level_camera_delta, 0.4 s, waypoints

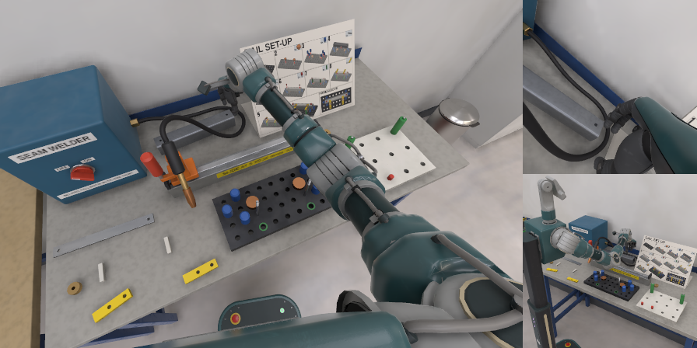R -99 551 578, 1 100 0, -48 0 88, 43, tips 15 17 124, 24 76 126, 6 75 126, -10 40 66, -22 39 60. Base. Head -9 59. Camera 701, 0 86 51, 100 0 0

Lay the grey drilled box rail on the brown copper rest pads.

R500500500500500500499t500500500i500499500m500500500r500500500l501500499 B516599499
